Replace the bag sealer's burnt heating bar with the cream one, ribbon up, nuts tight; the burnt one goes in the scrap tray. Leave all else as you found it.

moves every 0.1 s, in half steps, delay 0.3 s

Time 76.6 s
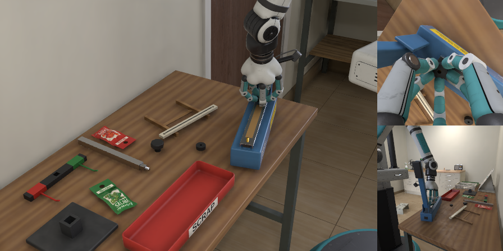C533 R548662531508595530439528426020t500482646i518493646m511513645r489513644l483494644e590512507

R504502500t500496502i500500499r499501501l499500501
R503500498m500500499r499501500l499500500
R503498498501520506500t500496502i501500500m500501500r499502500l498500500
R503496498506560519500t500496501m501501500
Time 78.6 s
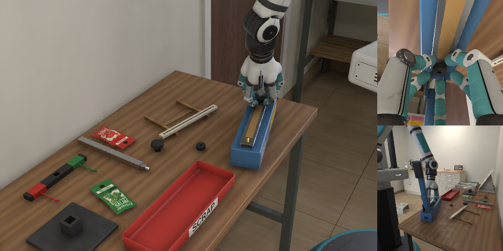C533 R547661531509595530459476588035t500475646i525492646m515520646r485521646l476492646e591512506

R503506505508588527500l504501500
R504504503504552516500t500503501i496501500m497497500r502497500l505502500
R503502501503518505500t500502501i496501500m498497500r502497500
R503500501501502502500t500498501i499500500m500499500r500499500l501500500
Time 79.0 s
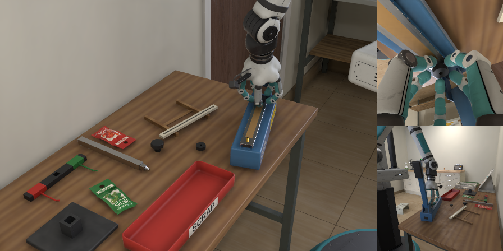C533 R548662531509595529533469589030t500478646i523493646m514519646r486519646l478493647e590512506

Rt500500499i496502497m497495497r503496497l504501497
Rt500503498i492503496m494492495r506492495l508503495
R503500501500490496500t500506497i491503495m493491494r506491494l510503494
R503500501497454486500r506492495l508503495
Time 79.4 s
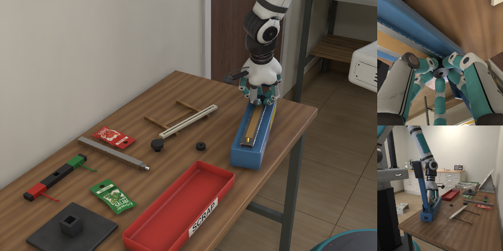C533 R548662531509595529548470582026t500481646i519493646m513517647r487518647l481494647e590512507

R503500501493418476500i493502496l508503496
R503500501492404470500m495491495r506494496
R503500501491402468500
R503500501491402468500i495501498m497491496l509505495
